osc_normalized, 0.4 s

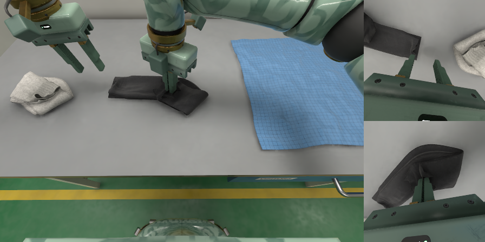R 529 29 179, -2 2 -100, -54 -84 -1, 2. L 559 231 221, 0 -11 -99, 1 99 -11, 47. Base. Head 0 60. Camera 256 0 472, 50 0 -87, 0 -100 0

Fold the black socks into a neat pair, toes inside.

[0.001, 0.004, -0.004, 0.000, 0.000, 0.000, 0.76, 0.000, 0.000, 0.000, 0.000, 0.000, 0.000, 0.15, 0.000, 0.000, 0.000, 0.000, 0.000]
